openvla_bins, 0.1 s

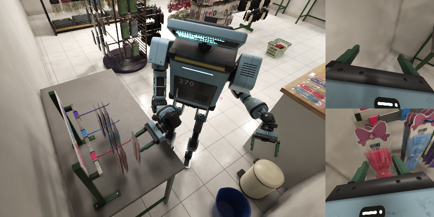R -120 170 836, -82 54 -18, -54 -65 53, 69. L 573 242 976, -37 84 -41, -90 -21 39, 110. Base. Camera 996, 5 -67 -74

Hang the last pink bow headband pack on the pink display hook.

125 130 127 128 128 127 156 128 128 128 128 128 128 255 128 128 128
